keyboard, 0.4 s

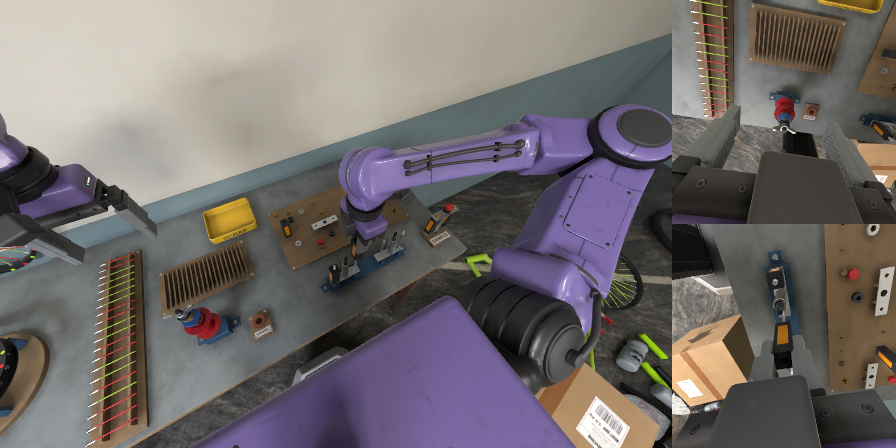R 52 447 264, 0 100 -1, -48 1 88, 20. L -357 307 186, 0 100 0, 89 0 45, 94. Base. Head -27 55. Camera 620, 0 82 58, 100 0 0

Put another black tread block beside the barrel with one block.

R> f52 x10
